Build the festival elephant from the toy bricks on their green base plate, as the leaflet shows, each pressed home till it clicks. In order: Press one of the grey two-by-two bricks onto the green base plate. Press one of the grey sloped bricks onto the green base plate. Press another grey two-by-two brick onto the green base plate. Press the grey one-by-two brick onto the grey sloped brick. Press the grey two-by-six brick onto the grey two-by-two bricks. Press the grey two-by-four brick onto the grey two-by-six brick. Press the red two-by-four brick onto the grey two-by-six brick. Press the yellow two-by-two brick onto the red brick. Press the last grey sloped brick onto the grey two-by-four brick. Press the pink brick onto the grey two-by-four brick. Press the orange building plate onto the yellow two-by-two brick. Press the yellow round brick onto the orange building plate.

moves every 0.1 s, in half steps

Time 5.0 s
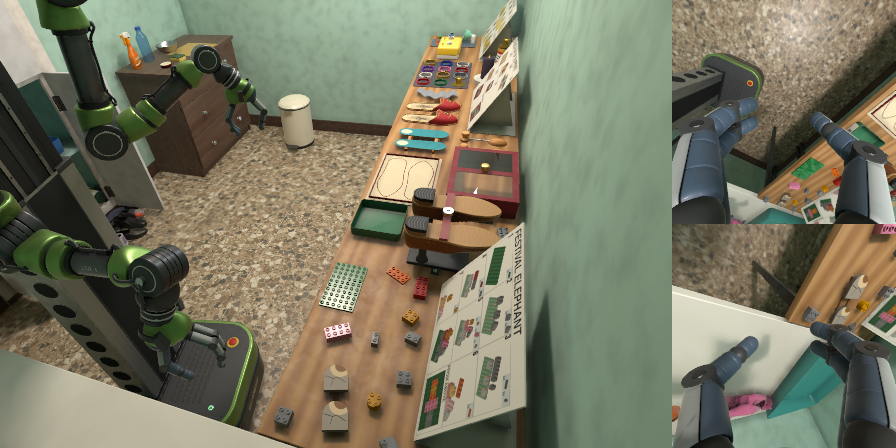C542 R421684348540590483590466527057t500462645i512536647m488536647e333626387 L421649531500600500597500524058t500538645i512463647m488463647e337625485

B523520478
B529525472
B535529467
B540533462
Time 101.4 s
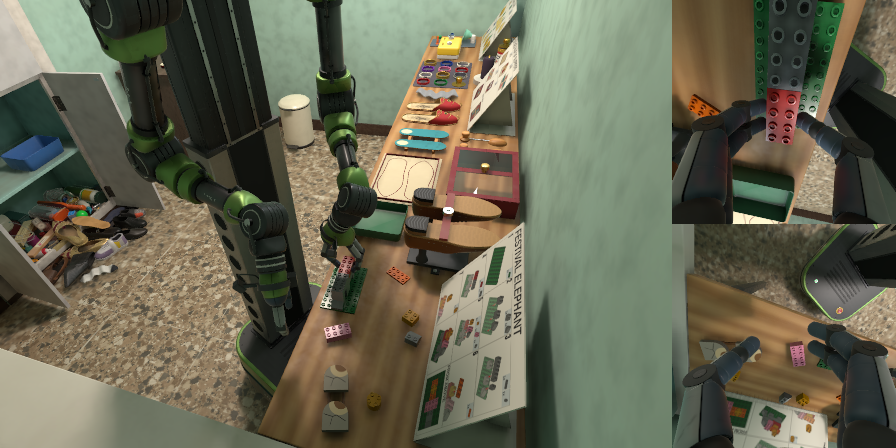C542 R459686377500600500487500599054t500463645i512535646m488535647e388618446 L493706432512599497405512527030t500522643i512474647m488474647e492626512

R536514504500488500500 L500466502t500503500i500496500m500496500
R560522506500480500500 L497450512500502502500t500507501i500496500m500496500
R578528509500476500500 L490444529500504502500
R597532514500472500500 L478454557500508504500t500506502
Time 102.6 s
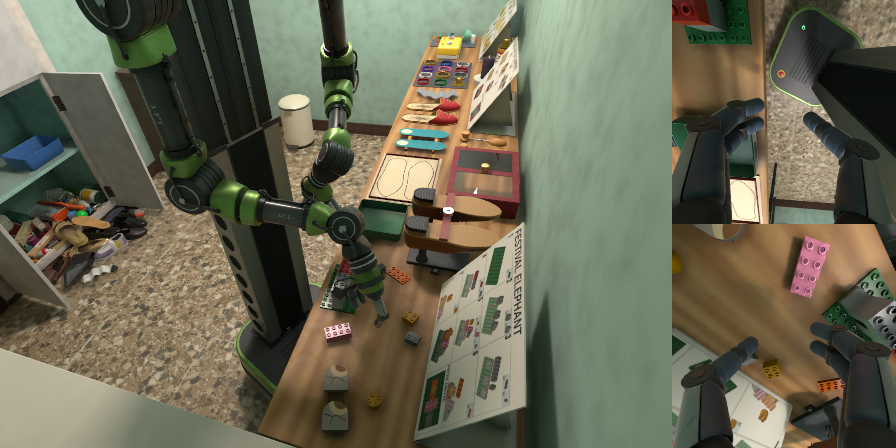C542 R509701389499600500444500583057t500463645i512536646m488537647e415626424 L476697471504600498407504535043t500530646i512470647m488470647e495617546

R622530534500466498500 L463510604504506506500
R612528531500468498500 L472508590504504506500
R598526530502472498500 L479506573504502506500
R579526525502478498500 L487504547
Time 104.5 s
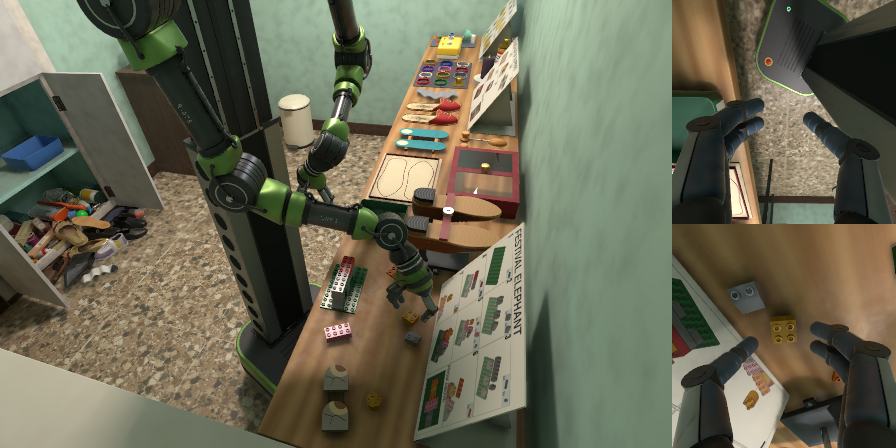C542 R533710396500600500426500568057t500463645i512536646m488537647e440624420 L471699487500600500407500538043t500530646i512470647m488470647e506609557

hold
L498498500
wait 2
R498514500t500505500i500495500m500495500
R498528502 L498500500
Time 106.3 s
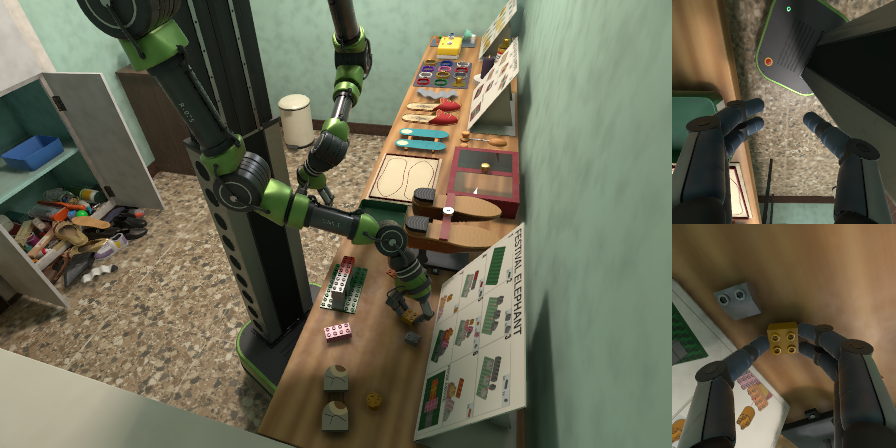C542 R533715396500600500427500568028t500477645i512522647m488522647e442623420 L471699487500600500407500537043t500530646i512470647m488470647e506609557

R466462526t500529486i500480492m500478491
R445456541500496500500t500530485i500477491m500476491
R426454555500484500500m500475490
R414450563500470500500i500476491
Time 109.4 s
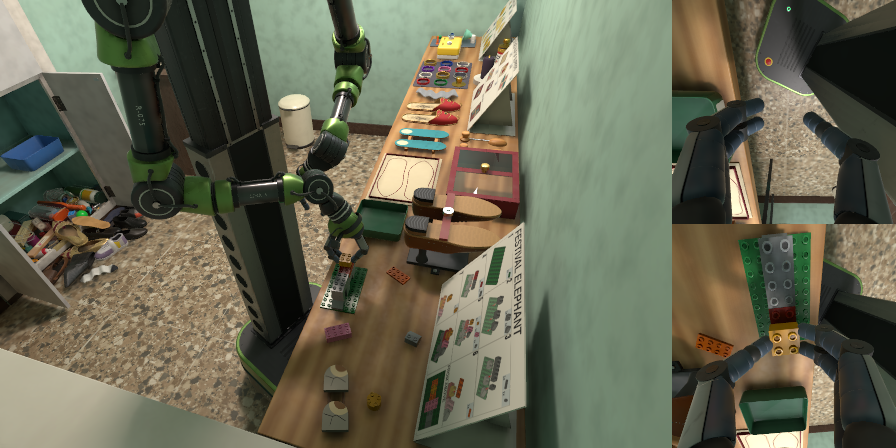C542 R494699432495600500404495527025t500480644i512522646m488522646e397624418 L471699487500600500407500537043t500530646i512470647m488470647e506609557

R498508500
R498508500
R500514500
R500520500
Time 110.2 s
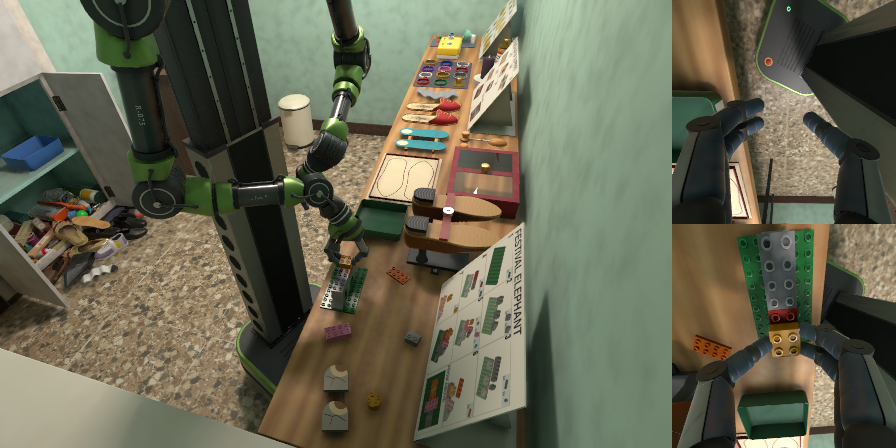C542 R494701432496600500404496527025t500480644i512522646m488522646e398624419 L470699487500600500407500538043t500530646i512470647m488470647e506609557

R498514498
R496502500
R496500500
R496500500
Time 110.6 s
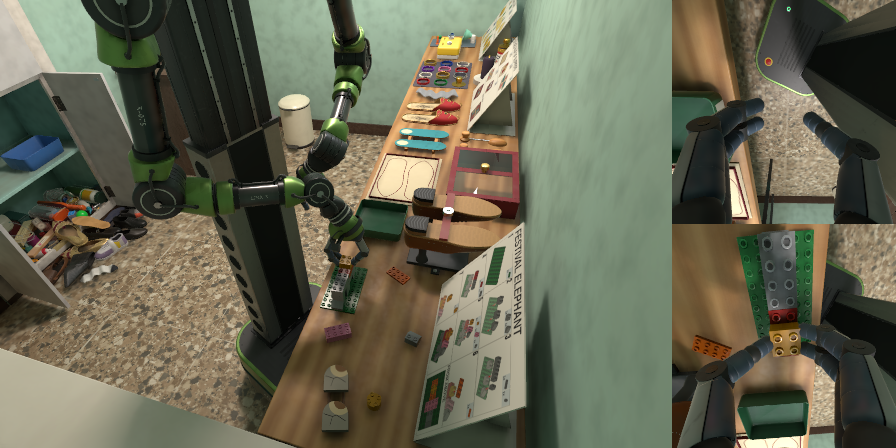C542 R494701432495600500404495527025t500481643i512523646m488523646e398624419 L470699487500600500407500537043t500530646i512470647m488470647e506609557

R498500500
hold
hold
R498500500t500514494i500487496m500487496
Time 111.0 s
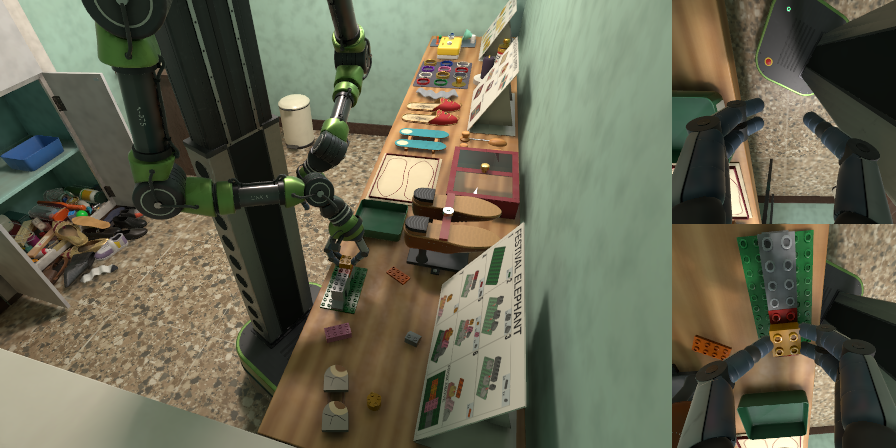C542 R494701432495600500404495527025t500481643i512523646m488523646e398624418 L471699487500600500407500537043t500530646i512470647m488470647e506609557

R498498500t500500499i500499500m500499500
Rt500499500i500501500m500501500
R498494498t500498500i500503500m500503500
R500480498t500498500i500504500m500504500
R496462498t500492501i500508500m500508500 L498500498500502500500
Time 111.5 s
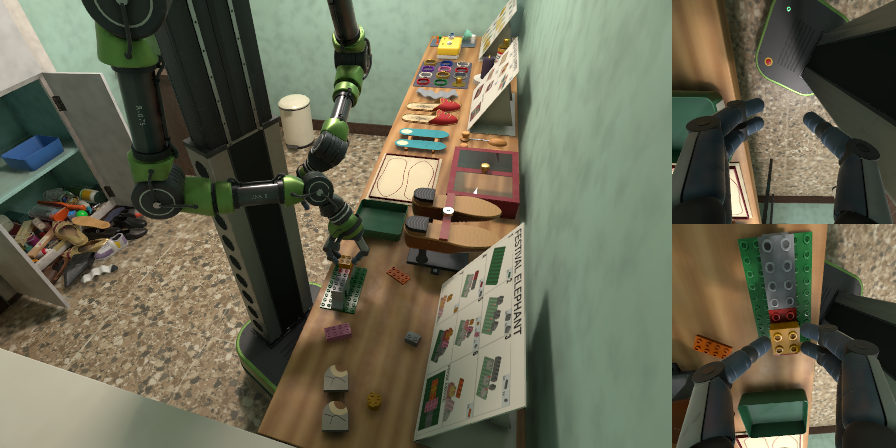C542 R494699432495600500404495527032t500477643i512526646m488526647e397624418 L471699487500600500407500538043t500530646i512470647m488470647e506609557

R480450495500502498500t500487501i500509500m500510500 L501498492496512496500
R459450485500504498500m500508500 L501494484493524492500
R428468469500512498500t500493501 L504490472489540487500
R403488454500520498500t500497501 L506488462485552483500
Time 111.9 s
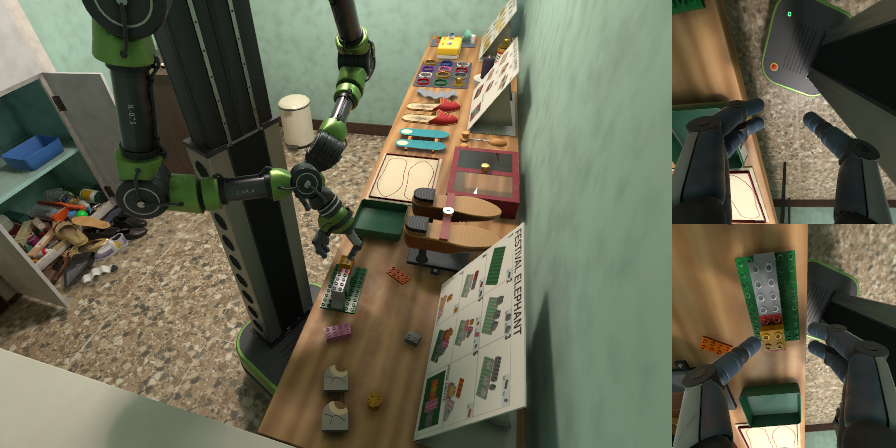C542 R487692429496600500405497531052t500465645i512534646m488535647e390622417 L471698484504600495414506551043t500530646i512470647m488470647e509610555

R385504445498528498500 L513486453479564483500
R376512440498534498500 L518486445475574482500
R371516444500536496500 L524484435473582484500
R369520450500534496500 L531486430473588486500
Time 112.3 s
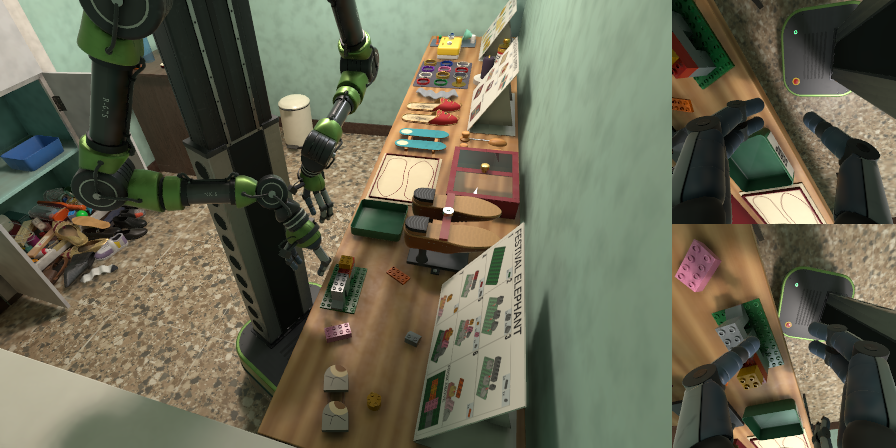C542 R467694419498600501412498548054t500464645i512534646m488535647e373614416 L474695475508597478443522579043t500530646i512470647m488470647e511613550

R377522456500532496500 L539488422475590490500
R390524463500532498500 L547490415478590495500
R414522468498530498500 L558492407484592497500
R437518476498528500500 L566492402488592499500
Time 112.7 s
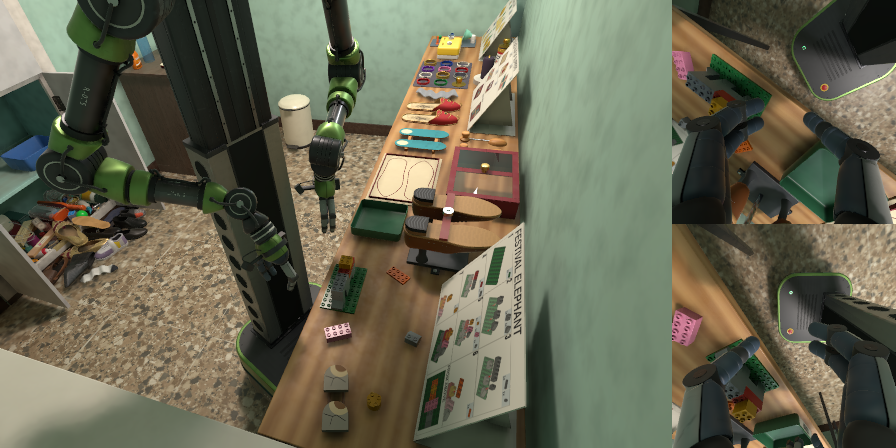C542 R451697414500600501421499561054t500464645i512535646m488535647e359605420 L480694462497594466484533593043t500530646i512470647m488470647e501616547

R465512484498518500500 L573494398494594500500
R485506491 L577494395498594498500
L579494393504594496500
L579494393506594494500
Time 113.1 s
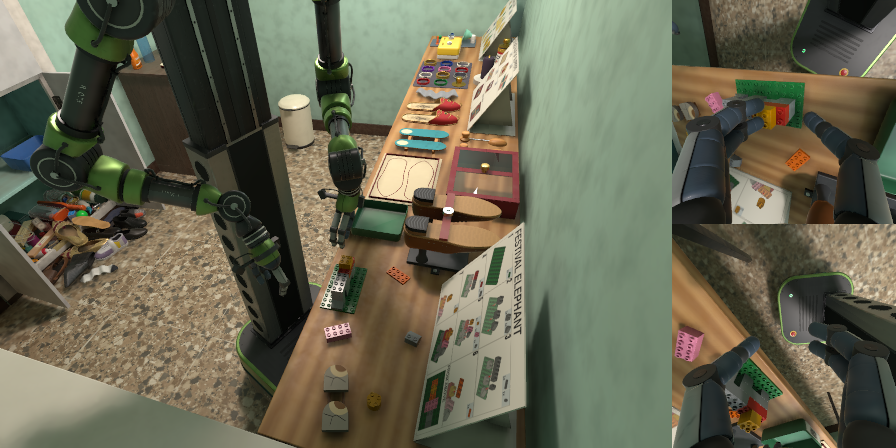C542 R446699412500600500426500567054t500464645i512535646m488535647e357603420 L492693445479593470533536587043t500530646i512470647m488470647e491623531

L577492393509592491500
L575490393511592487500
L573488394511592483500
L569486396511592481500
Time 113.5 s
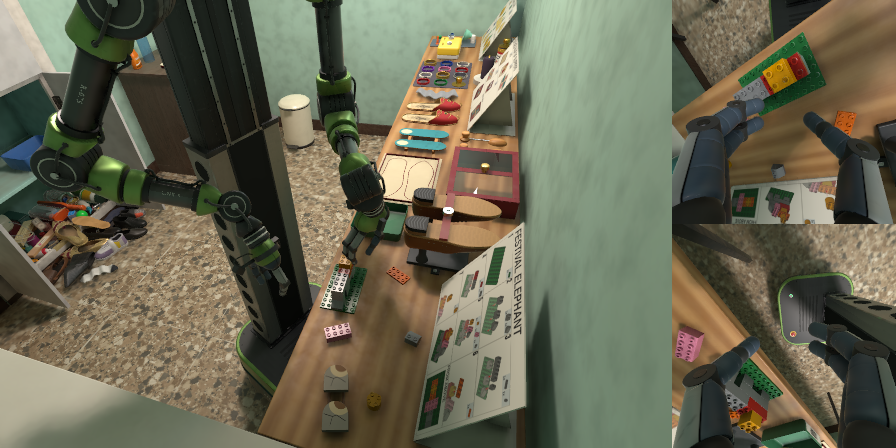C542 R446699412500600500426500567054t500464645i512535646m488535647e357603420 L505691426473596491579527555043t500530646i512470647m488470647e492626509

L567486398508592476500
L565484398506590474500
L565484398502590472500
L563484394498590470500
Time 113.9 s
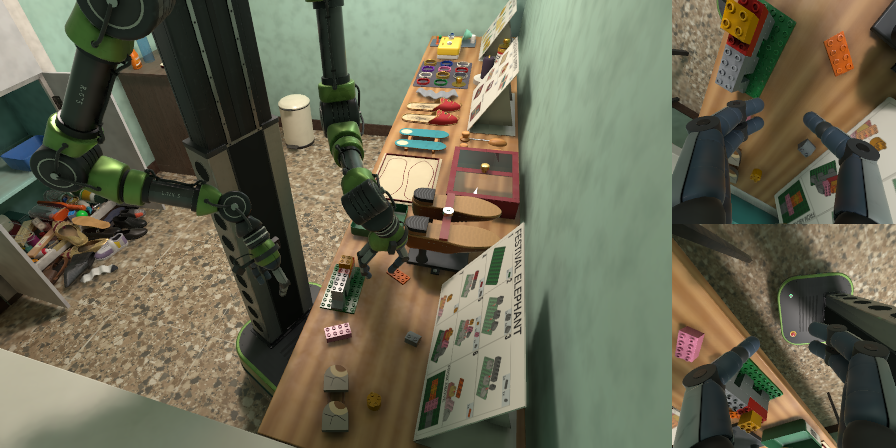C542 R446699412500600500426500567054t500464645i512535646m488535647e357603420 L516689409486599505599514509043t500530646i512470647m488470647e495626492

L565486386492590469500
L566492380488588471500
L564518382484580475500
L557548391481568481500
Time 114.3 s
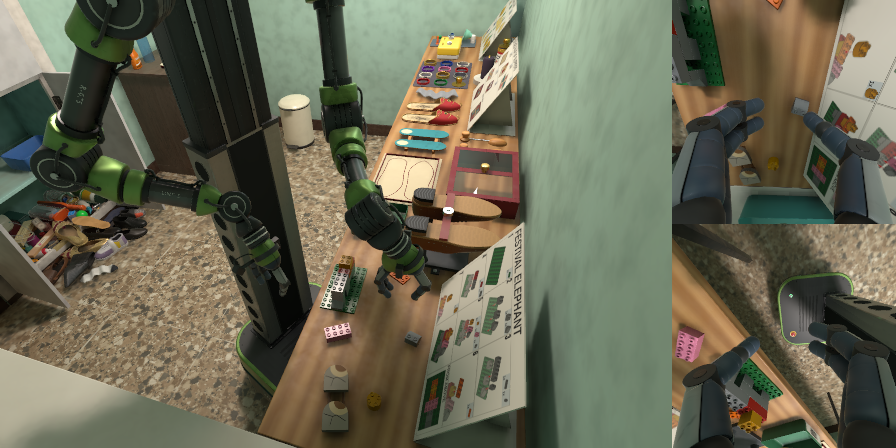C542 R446699412500600500426500567054t500464645i512535646m488535647e357603420 L527690390503600503592498462043t500530646i512470647m488470647e496623481

L541580418483548487500
L525596447486530493500
L511594477
L503582492
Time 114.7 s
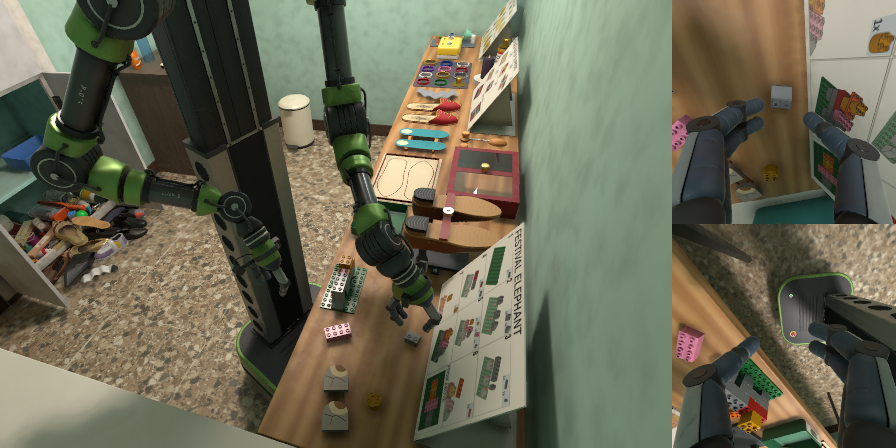C542 R446699412500600500426500567054t500464645i512535646m488535647e357603420 L532704381508600497584492447043t500530646i512470647m488470647e499621473

L498558500
L498536502
L500518502
L500510504
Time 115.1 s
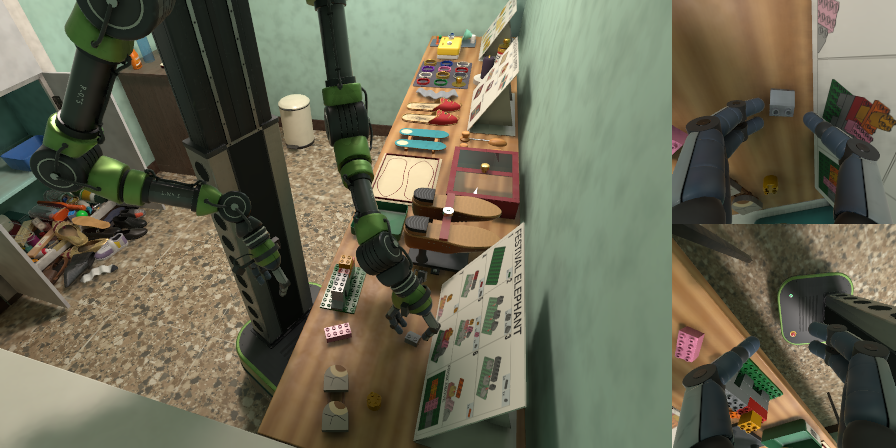C542 R446699412500600500426500567054t500464645i512535646m488535647e357603420 L532710381507600495584491447043t500530646i512470647m488470647e499620470

hold
L500502502
hold
hold
hold
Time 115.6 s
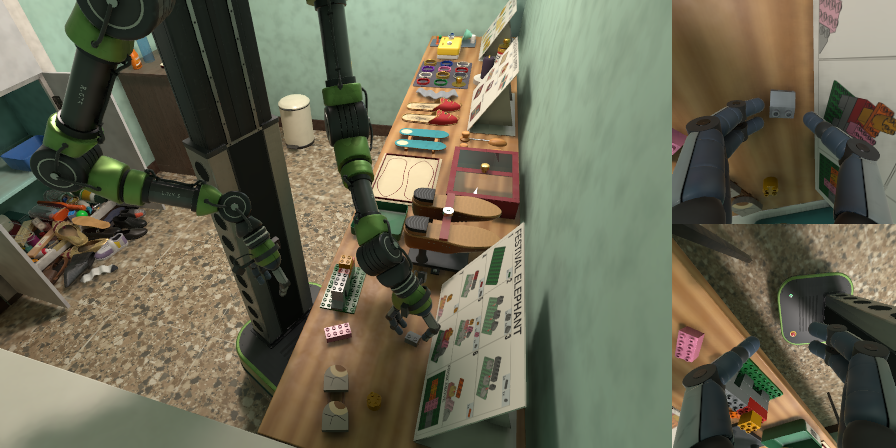C542 R446699412500600500426500567054t500464645i512535646m488535647e357603420 L532711381507600495584491447043t500530646i512470647m488470647e499619469

hold
hold
R500498504 L502498504
R500498506 L502498506
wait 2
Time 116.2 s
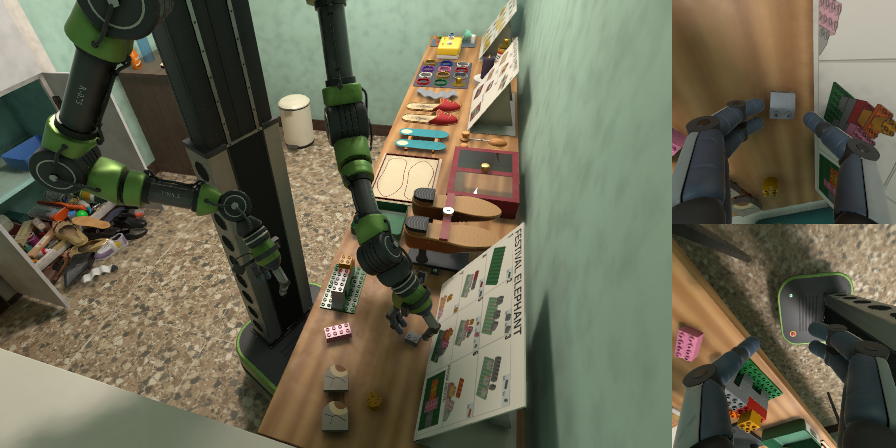C542 R446699412500600500426500567054t500464645i512535646m488535647e357603419 L532711381507600495584491447043t500530646i512470647m488470647e499620470

hold
hold
L500512502
L500526502
L500534500
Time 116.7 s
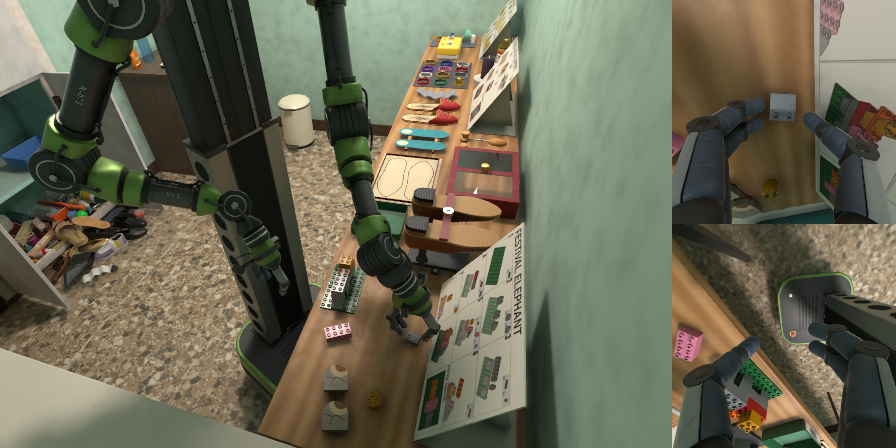C542 R446699412500600500426500567054t500464645i512535646m488535647e357603418 L532713381507600495584491447043t500530646i512470647m488470647e499619469

L498532500
L500520500
hold
L500502502
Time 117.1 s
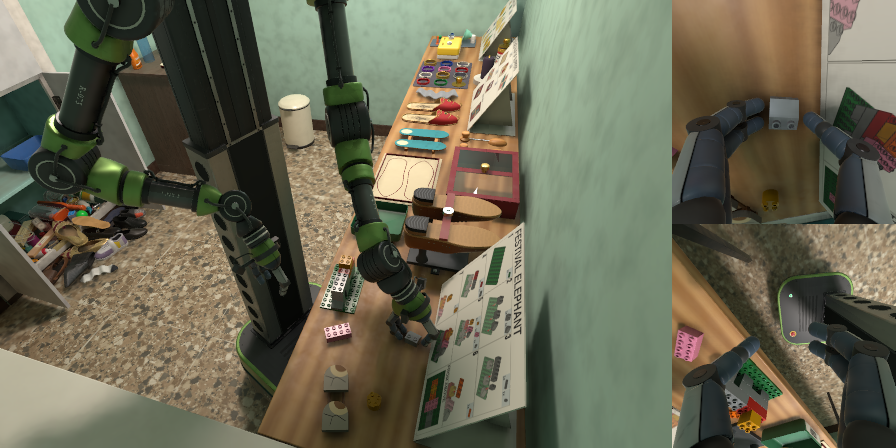C542 R446699412500600500426500567054t500464645i512535646m488535647e357603418 L532717381507600495584491447043t500530646i512470647m488470647e500618465

hold
hold
Lt500496500i500505500m500505500
Lt500495500
Lt500495500i500505500m500506500
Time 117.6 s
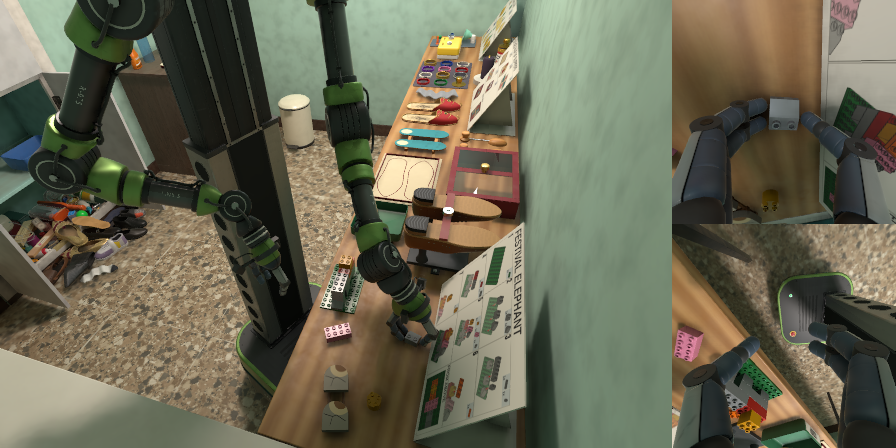C542 R446699412500600500426500567054t500464645i512535646m488535647e357603419 L532717381507600495584491447036t500527646i512474647m488474647e500618465

Lt500495500i500505500m500506500
Lt500495500i500505500m500506500
Lt500495500i500505500m500506500
Lt500499500i500501500m500501500
Lt500488496i500509497m500510497
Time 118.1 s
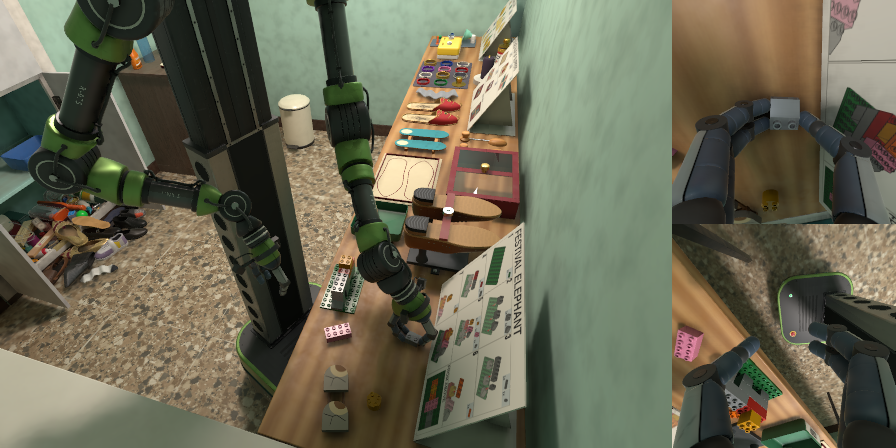C542 R446699412500600500426500567054t500464645i512535646m488535647e357603419 L532717381507600495584491447029t500524646i512477647m488478647e500618465

Lt500476489i500518493m500519492
Lt500469484i500525490m500525489
L500496504
L494482506500498500500i500525490m500526489
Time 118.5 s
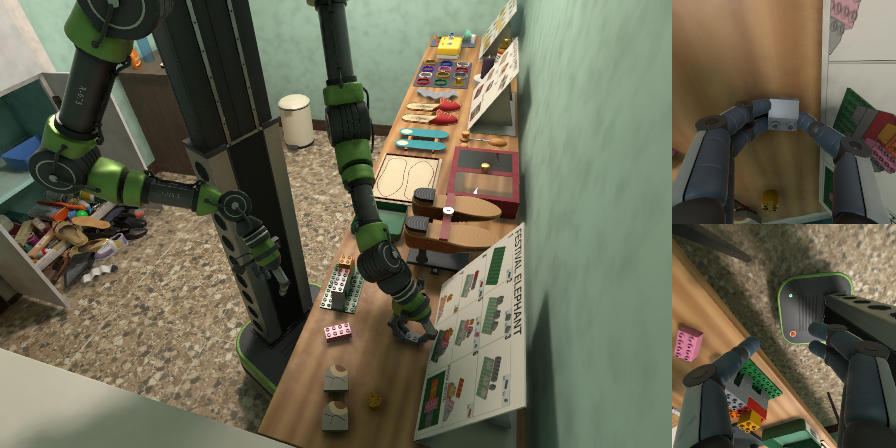C542 R446699412500600500426500567054t500464645i512535646m488535647e357603419 L532717381507600495584491447025t500520644i512478647m488478647e500618465

L488468507500492500500t500472487
L475456510500478500500
L465454518500460500500
L457454521500442502500
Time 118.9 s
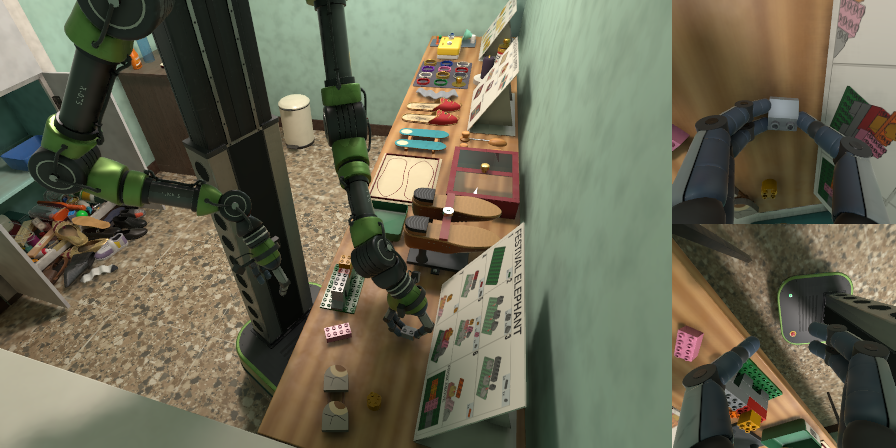C542 R446699412500600500426500567054t500464645i512535646m488535647e357603419 L529711382508600496589491456025t500520644i512478647m488478647e498619469

R500500502 L452458523500428502500
L454464523500416502500
L457472521500410502500
L461480520500408504500
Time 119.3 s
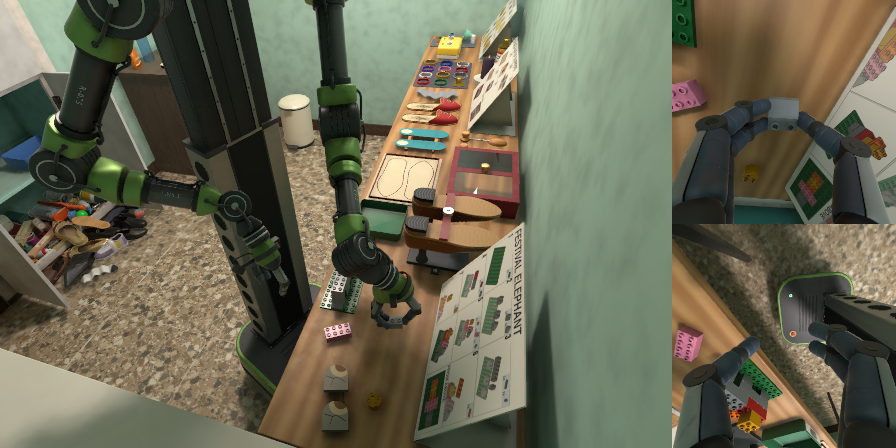C542 R446699412500600500426500567054t500464645i512535646m488535647e357603419 L521705386508600498600492498025t500520644i512478647m488478647e495619467

L465486516500406504500
L469492514500406504500
L473494512500406504500
L473496510498406502500
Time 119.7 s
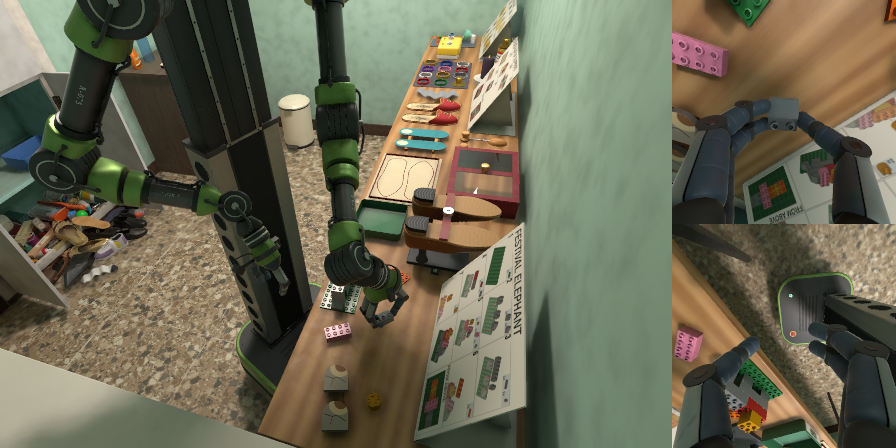C542 R446699412500600500426500567054t500464645i512535646m488535647e357603419 L516704388506600501587495548025t500520644i512478647m488478647e494614458

L475496508498406502500
L476494506498406500500
L476494502498406502500t500473487i500526489
L474490500500406500500
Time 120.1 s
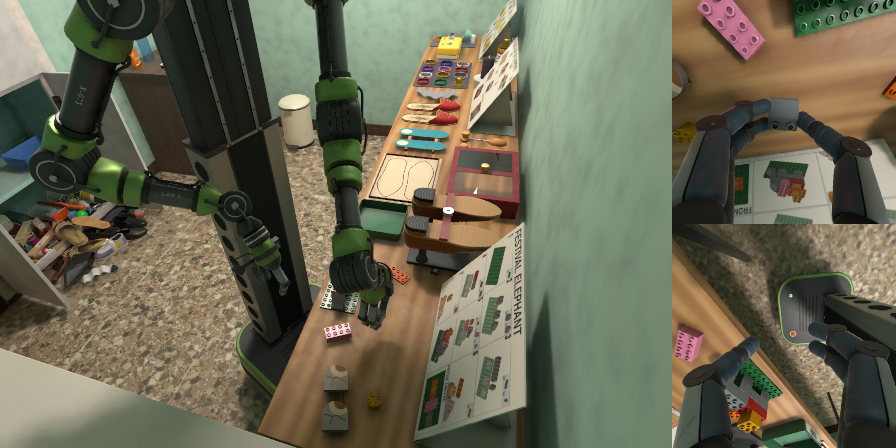C542 R446699412500600500426500567054t500464645i512535646m488535647e357603419 L511703388505600501550497586025t500520644i512478647m488478647e496608449

L472488496500406500500
L472484494500406500500
L472482494500406500500
L470480496500406500500
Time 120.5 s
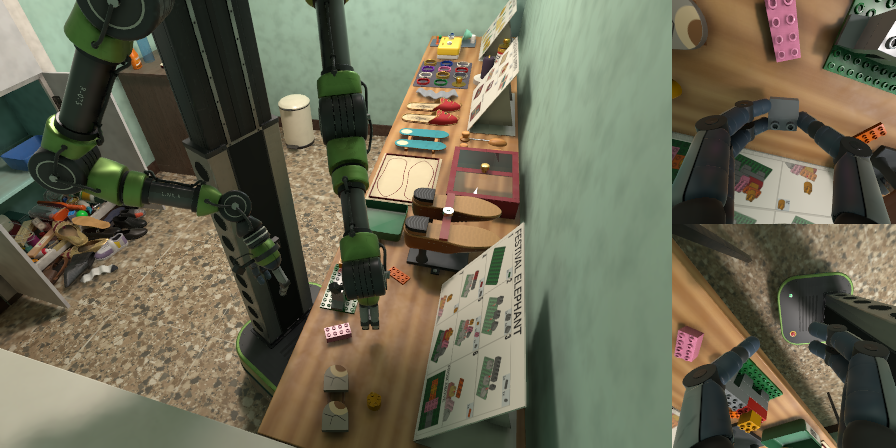C542 R446699412500600500426500567054t500464645i512535646m488535647e357603419 L507702387504600503499497600025t500520644i512478647m488478647e498603442

L468478498500408502500
L466478504500408502500
L465474510500408502500
L463472522498406502500
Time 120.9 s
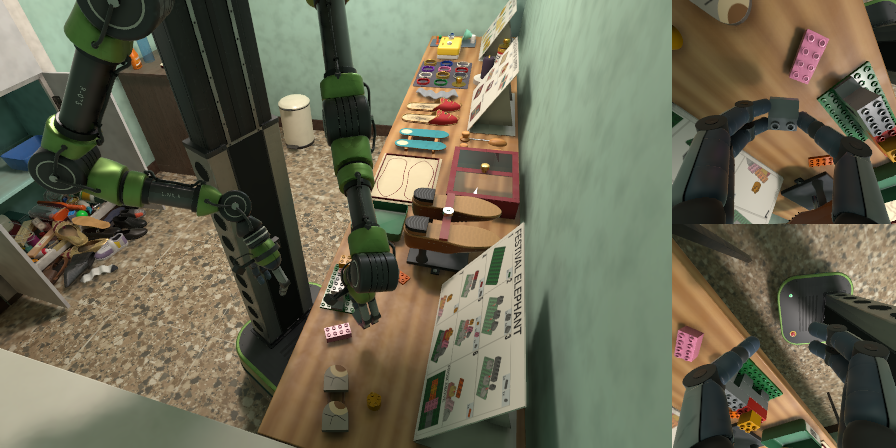C542 R446699412500600500426500567054t500464645i512535646m488535647e357603418 L501698387502600504449497586025t500520644i512478647m488478647e500607447

L457470539498408502500
L451472571498410504500
L448474599498418504500
L450482617498434506500
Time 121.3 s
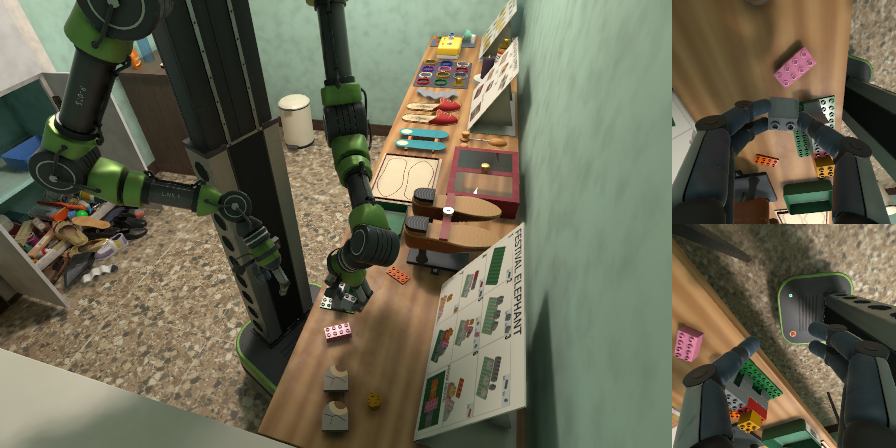C542 R446699412500600500426500567054t500464645i512535646m488535647e357603419 L494694395499600504413497550025t500520644i512478647m488478647e498619468

L459494616498450504500
L470514594498468504500
L482530567498482502500t500473488m500527488
L490532537
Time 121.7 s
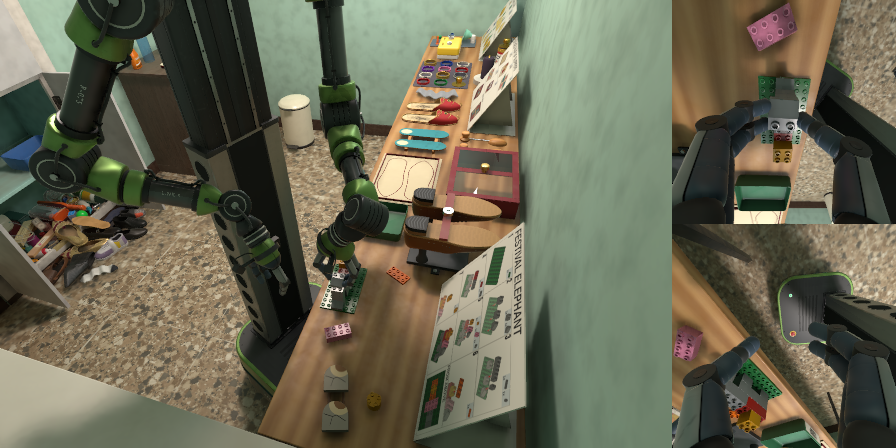C542 R446699412500600500426500567054t500464645i512535646m488535647e357603419 L488695412496600502404496529025t500520644i512478647m488478647e495625489

L497524516
L500516506
hold
hold
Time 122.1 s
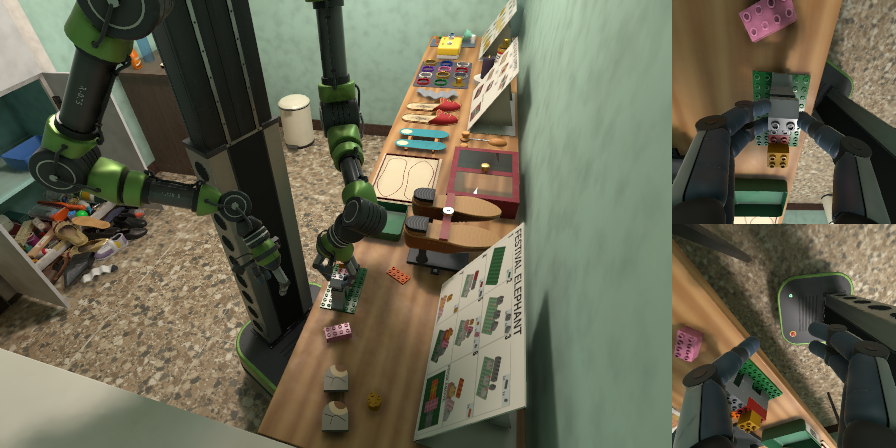C542 R446699412500600500426500567054t500464645i512535646m488535647e357603419 L487698413496600501404496528025t500521644i512478647m488479647e495626491

L500502502
hold
hold
hold
L502504502500498498500
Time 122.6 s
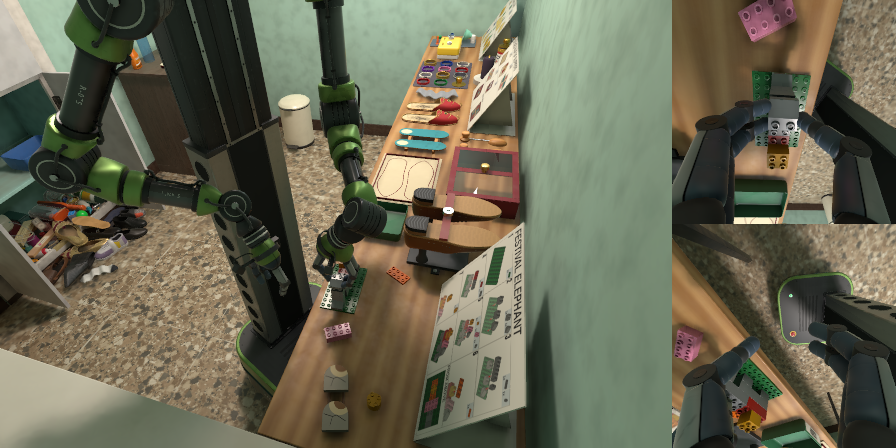C542 R446699412500600500426500567054t500464645i512535646m488535647e357603419 L487698413496600501404496528025t500521644i512478647m488479647e495626491

L504508504502498498500
L504510504
L502510502500500498500
L502508502
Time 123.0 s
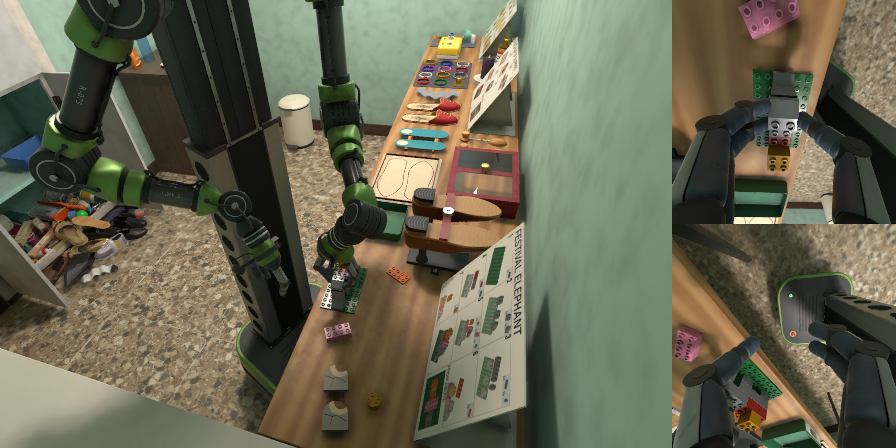C542 R446699412500600500426500567054t500464645i512535646m488535647e357603419 L488700414497600502404497527025t500521644i512478647m488479647e495625491

L500510502
L500514502500500500500
L500520502
L500526502
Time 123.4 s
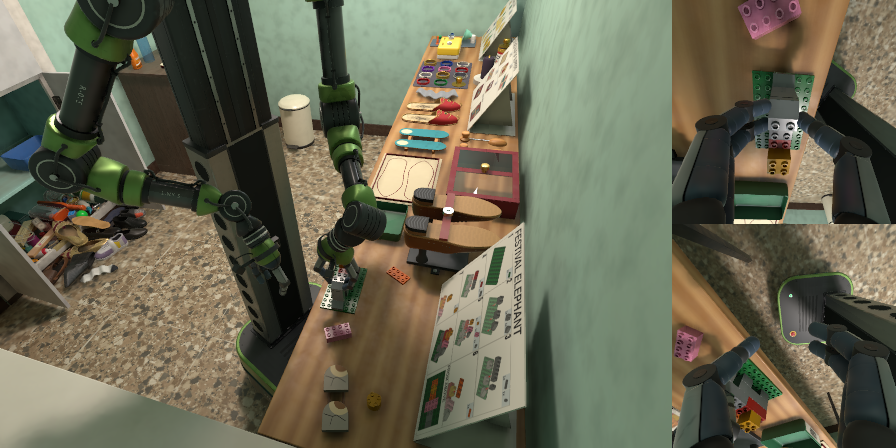C542 R446699412500600500426500567054t500464645i512535646m488535647e357603419 L488701414498600502404497527025t500521644i512478646m488479647e495625490

L500526502
L500526504t500471486i500524490m500525490
L500524504
L500514504
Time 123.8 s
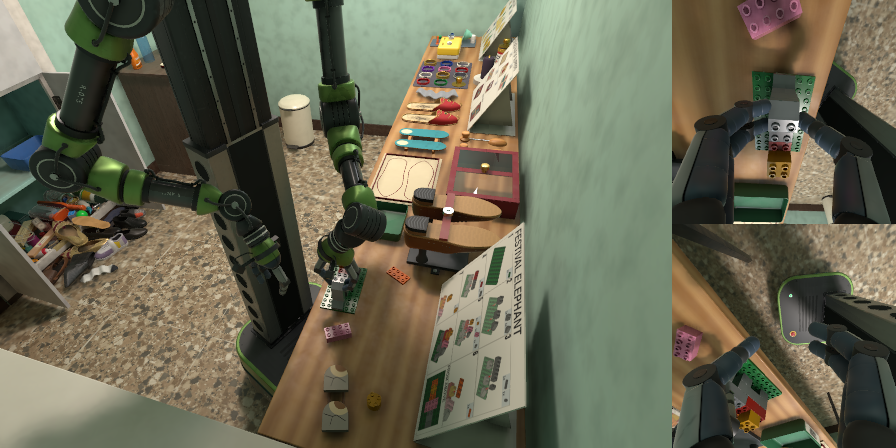C542 R446699413500600500426500567054t500464645i512535646m488535647e357603419 L488702413498600501404498527025t500521644i512479645m488479646e495625490

L500504504
L500500504
hold
L500500502
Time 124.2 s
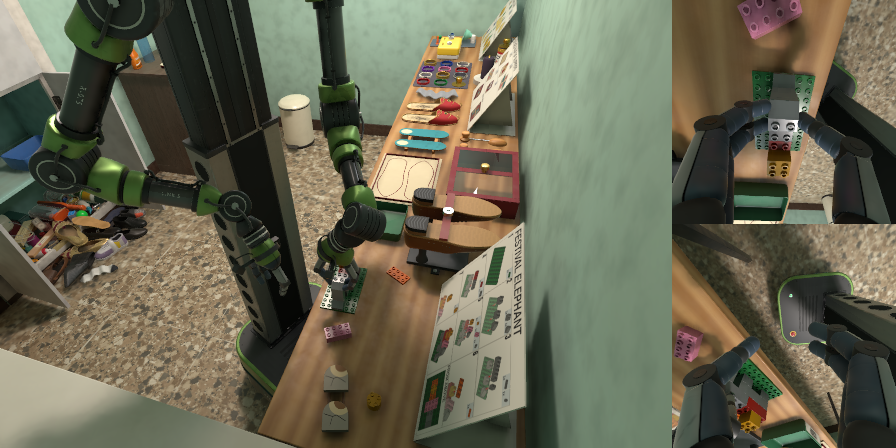C542 R446699412500600500426500567054t500464645i512535646m488535647e357603419 L488702413498600502404498527025t500520644i512478646m488479646e495626491

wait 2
Lt500485494i500513496m500513496
L500500502t500501500i500501500m500501500
L500498502t500501500i500499500m500499500
L500494502t500502500i500497500m500497500
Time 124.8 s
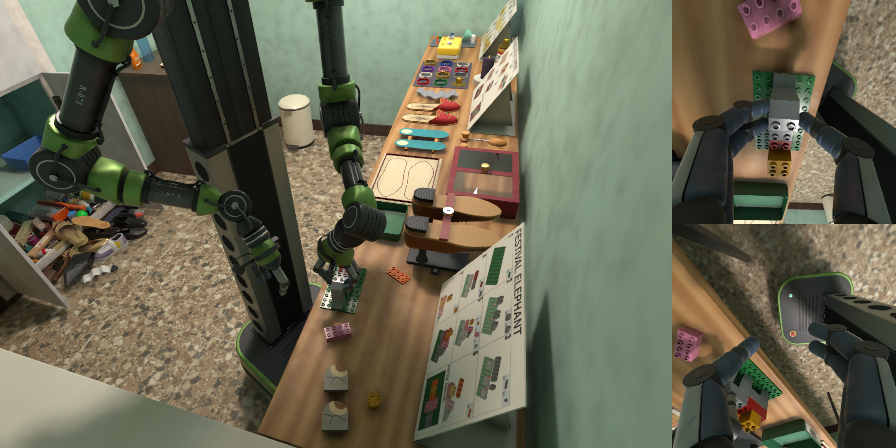C542 R446699412500600500426500567054t500464645i512535646m488535647e357603419 L488702413498600502404497527029t500523644i512477646m488477646e495625490

L500478502t500503500i500496500m500496500
L500462500t500508500i500492500m500491500
L503450486500494500500t500518501i500484500m500484500
L504454468500486500500t500524501i500477500m500478500
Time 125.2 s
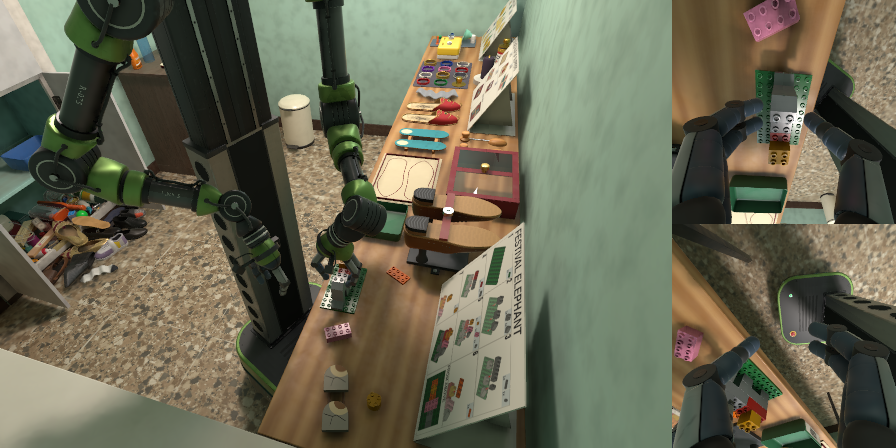C542 R446699412500600500426500567054t500464645i512535646m488535647e357603419 L488696412498600502403497526052t500535645i512466646m488466647e495626491

L497478446500474498500t500523501i500478500m500478500
L490506429500462498500m500485500
L489532421500454498500i500493500
L491544419498452498500
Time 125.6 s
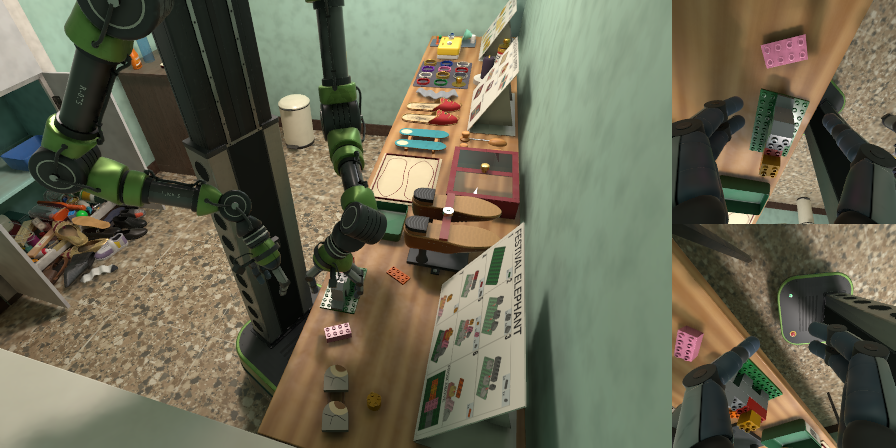C542 R446699412500600500426500567054t500464645i512535646m488535647e357603419 L487696403498600502400498509088t500553646i512448646m488448647e495624484

L495550426496454496500
L498550434496458496500
L499552446496466498500
L501550460496476500500
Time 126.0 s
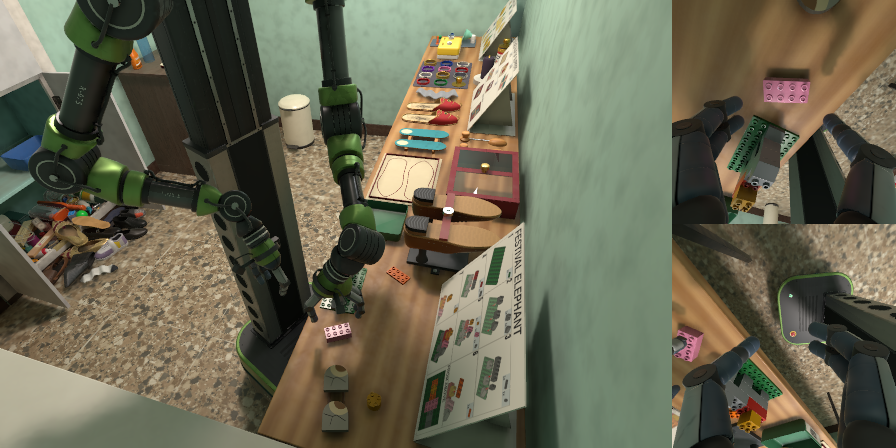C542 R446699412500600500426500567054t500464645i512535646m488535647e357603419 L486705390500600501402500483089t500553646i512448646m488448647e496621474

L502540476
L501526488498494500500
L500516498
hold
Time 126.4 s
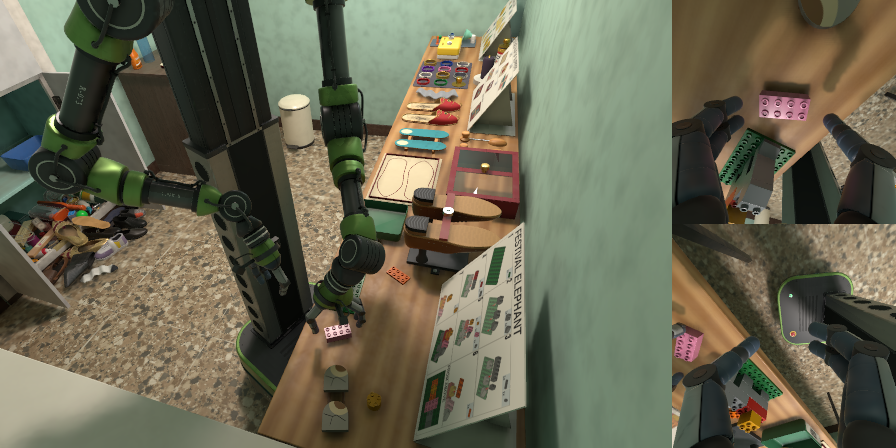C542 R446699412500600500426500567054t500464645i512535646m488535647e357603419 L486710387500600501402500479089t500553646i512448646m488448647e496620470

L500506504
hold
hold
hold
hold
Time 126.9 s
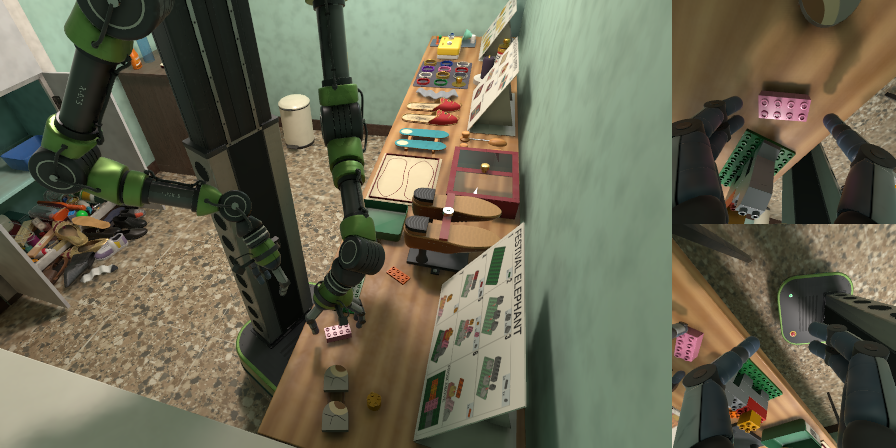C542 R446699412500600500426500567054t500464645i512535646m488535647e357603419 L486711387500600500402500479089t500553646i512448646m488448647e496620469

L500514504t500495500i500505500m500505500
L500528504
L500536504t500495500i500505500
L500532504t500495500i500505500m500505500
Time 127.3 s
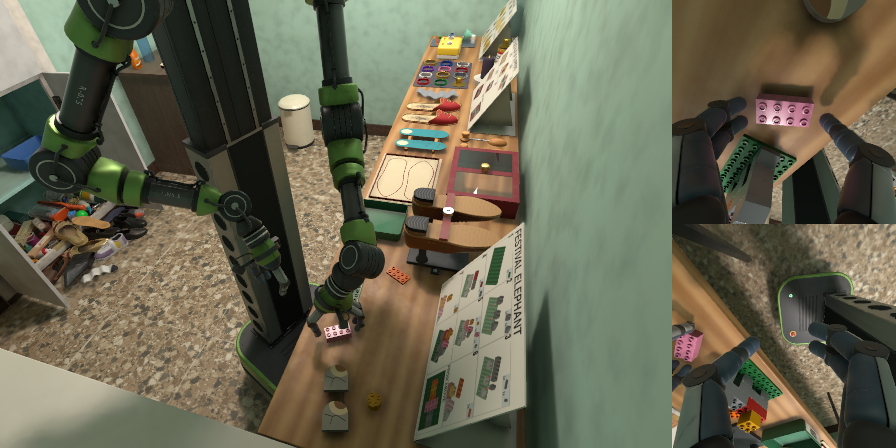C542 R446699412500600500426500567054t500464645i512535646m488535647e357603419 L486715387500600501402500479080t500549646i512452646m488452647e496619467

Lt500495500i500505500m500505500
L500510504t500495500i500505500m500505500
Lt500495500i500505500m500505500
Lt500495500i500505500m500505500
